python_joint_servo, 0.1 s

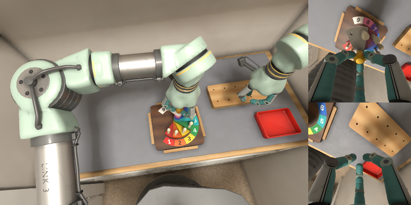R joints 119 36 -120 97 -95 91 -80, 512 -214 169, 0 0 -100, 26 -97 0, 18, tips 0 -17 147, 15 9 147, -15 8 146. L joints 108 18 -94 100 -108 107 24, 457 32 192, 0 0 -100, 92 -40 0, 23, tips 0 19 146, 17 -10 147, -18 -9 146. Torso joints 299. Base. Camera 241 81 683, 43 7 -90, 5 -100 -5
right.servo_j([2.079, 0.635, -2.089, 1.699, -1.661, 1.593, -1.389])
right.gripper.move(0.018)
right.move_thumb(0.000, -0.017, 0.147)
right.move_index(0.015, 0.009, 0.147)
right.move_middle(-0.015, 0.008, 0.146)
left.servo_j([1.881, 0.318, -1.648, 1.752, -1.879, 1.871, 0.412])
left.gripper.move(0.023)
left.move_thumb(0.000, 0.019, 0.146)
left.move_index(0.017, -0.010, 0.147)
left.move_middle(-0.018, -0.009, 0.146)
torso.move(0.299)
base.move(0.000, 0.000, 0.000)

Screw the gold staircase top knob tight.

right.servo_j([2.079, 0.636, -2.089, 1.700, -1.661, 1.593, -1.388])
right.gripper.move(0.019)
right.move_thumb(0.000, -0.017, 0.146)
right.move_index(0.015, 0.008, 0.146)
left.servo_j([1.918, 0.317, -1.695, 1.754, -1.826, 1.815, -0.202])
left.gripper.move(0.008)
left.move_thumb(0.000, 0.010, 0.143)
left.move_index(0.006, -0.001, 0.141)
left.move_middle(-0.006, -0.006, 0.141)
